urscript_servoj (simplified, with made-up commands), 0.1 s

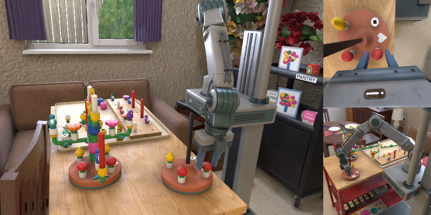R joints -47 52 18 89 -25 52 -17, 358 457 75, 2 -17 -98, -100 -8 -1, 46. Torso joints 590. Base. Camera 741 1062 493, -33 -89 -32, -94 33 4
servoj([-0.8288, 0.9018, 0.3103, 1.5464, -0.4422, 0.9131, -0.2964])
rq_move(148)
set_torso([0.590])
set_base([0.000, 0.000, 0.0000])

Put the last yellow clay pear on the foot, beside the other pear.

servoj([-0.8131, 0.8273, 0.3311, 1.5602, -0.4186, 0.9726, -0.3154])
set_base([0.000, 0.000, 0.0003])
